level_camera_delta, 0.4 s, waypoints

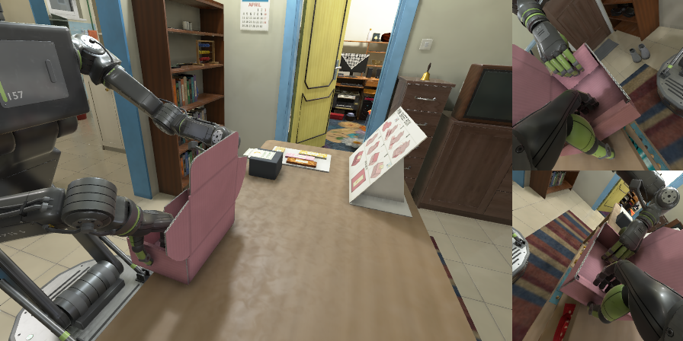R -199 425 414, 8 100 -3, 38 0 92, 32, tips 15 24 124, 21 70 125, 4 72 124, -12 68 121, -27 70 109. L -118 450 587, 3 100 6, 36 -7 93, 85, tips 15 4 125, 21 -96 126, 5 -95 125, -12 -91 121, -27 -91 109. Base. Camera 1240, 2 45 89, 100 -5 0

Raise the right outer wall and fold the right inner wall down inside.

R500514496490498504498t500500500i500498500m500498500r500500500l500500500 L498510502504499499499t500499500i500499500m500501501r500500500l500498500 B500500500
